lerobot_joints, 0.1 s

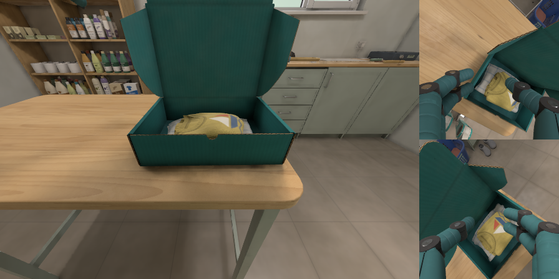R joints 113 50 -69 107 -101 101 41, 504 -90 315, 50 -16 -85, -71 -63 -30, 41, tips 0 -30 146, 12 28 147, -12 28 147. L joints 105 69 -66 118 -97 88 18, 489 165 288, 47 0 -88, 49 -83 26, 44, tips 0 32 146, 12 -30 147, -12 -30 147. Torso joints 469. Base. Head 0 34. Camera 196 0 217, 82 0 -57, 0 -100 0
{"right_j1.pos": 112.9, "right_j2.pos": 49.9, "right_j3.pos": -68.5, "right_j4.pos": 106.9, "right_j5.pos": -101.0, "right_j6.pos": 101.4, "right_j7.pos": 41.4, "right_grip.pos": 32, "right_thumb_x.pos": 0.0, "right_thumb_y.pos": -29.6, "right_thumb_z.pos": 145.9, "right_index_x.pos": 11.5, "right_index_y.pos": 28.4, "right_index_z.pos": 146.9, "right_middle_x.pos": -11.5, "right_middle_y.pos": 28.3, "right_middle_z.pos": 146.9, "left_j1.pos": 104.7, "left_j2.pos": 69.2, "left_j3.pos": -66.1, "left_j4.pos": 118.5, "left_j5.pos": -96.6, "left_j6.pos": 87.9, "left_j7.pos": 17.5, "left_grip.pos": 35, "left_thumb_x.pos": 0.0, "left_thumb_y.pos": 31.7, "left_thumb_z.pos": 145.7, "left_index_x.pos": 11.5, "left_index_y.pos": -29.6, "left_index_z.pos": 146.9, "left_middle_x.pos": -11.5, "left_middle_y.pos": -29.7, "left_middle_z.pos": 147.2, "t1.pos": 469.2, "forward.pos": 0.0, "left.pos": 0.0, "turn_left.pos": 0.0, "pan.pos": -0.1, "tilt.pos": 34.5}

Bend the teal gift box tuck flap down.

{"right_j1.pos": 115.9, "right_j2.pos": 48.6, "right_j3.pos": -69.2, "right_j4.pos": 100.9, "right_j5.pos": -97.1, "right_j6.pos": 99.9, "right_j7.pos": 45.9, "right_grip.pos": 26, "right_thumb_x.pos": 0.0, "right_thumb_y.pos": -27.0, "right_thumb_z.pos": 144.9, "right_index_x.pos": 11.5, "right_index_y.pos": 25.4, "right_index_z.pos": 145.9, "right_middle_x.pos": -11.5, "right_middle_y.pos": 25.0, "right_middle_z.pos": 146.4, "left_j1.pos": 102.7, "left_j2.pos": 72.9, "left_j3.pos": -63.3, "left_j4.pos": 114.7, "left_j5.pos": -90.7, "left_j6.pos": 84.7, "left_j7.pos": 13.5, "left_grip.pos": 33, "left_thumb_x.pos": 0.0, "left_thumb_y.pos": 29.8, "left_thumb_z.pos": 145.2, "left_index_x.pos": 11.5, "left_index_y.pos": -28.9, "left_index_z.pos": 146.9, "left_middle_x.pos": -11.5, "left_middle_y.pos": -29.2, "left_middle_z.pos": 147.2, "t1.pos": 469.6, "forward.pos": 0.0, "left.pos": 0.0, "turn_left.pos": 0.0, "pan.pos": 0.0, "tilt.pos": 34.5}
